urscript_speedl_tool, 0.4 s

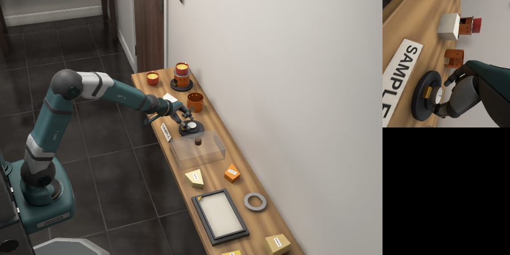R 38 1170 1342, 69 71 -14, 20 0 98, 31, tips 15 15 124, 15 79 125, 6 44 73. Camera 1212, 3 67 75, 100 -4 0

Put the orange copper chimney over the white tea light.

speedl(in_tool([-0.037, 0.071, -0.075, 0.06, 0.50, 0.37]), a=5)
rq_move(90)
set_thumb([0.000, -0.052, 0.000])
set_index([-0.001, 0.052, 0.000])
set_middle([0.000, 0.000, 0.000])
